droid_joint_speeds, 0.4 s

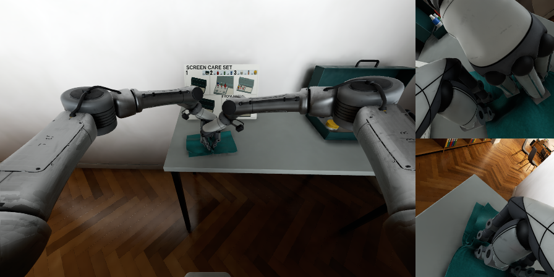R joints 87 42 -91 92 118 -41 -41, 642 -12 17, 1 0 -100, -5 100 0, 0, tips 17 40 134, 26 53 135, 6 56 135, -11 46 61. L joints 85 30 -85 67 122 -50 -48, 728 -10 17, 0 0 -100, -5 100 0, 0, tips 17 -40 134, 27 -53 135, 7 -54 135, -11 -47 60. Torso joints 669. Base. Head 0 42. Camera 139 0 525, 74 0 -67, 0 -100 0

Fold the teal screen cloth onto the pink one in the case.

[0.22, 0.10, 0.05, 0.09, 0.14, -0.12, 0.08, 1.00, 0.000, 0.000, 0.000, 0.000, 0.000, 0.000, 0.000, 0.000, 0.000, 0.000, 0.000, 0.000, 0.21, 0.14, 0.01, 0.16, 0.08, -0.08, 0.13, 1.00, 0.000, 0.000, 0.000, 0.000, 0.000, 0.000, 0.000, 0.000, 0.000, 0.000, 0.000, 0.000, -0.010, 0.000, 0.000, 0.000, 0.00, 0.00]
